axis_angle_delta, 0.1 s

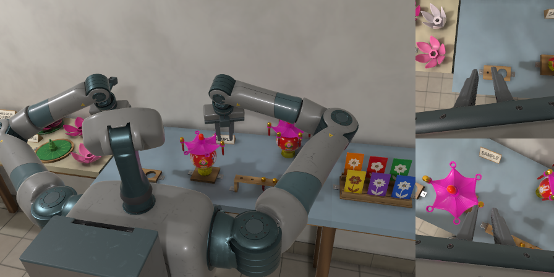R 607 -47 210, 39 11 -91, 28 -96 0, 30. L 567 331 220, 41 7 -91, 18 -98 0, 30. Base. Camera -435 -322 928, 79 26 -56, 26 -96 -8

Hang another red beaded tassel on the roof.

right position: -2.8 -5.1 0.1; rotation: -0.02 -0.10 -0.99 1.8
left position: 0.0 0.0 0.0
base: 0.0 0.0 0.0
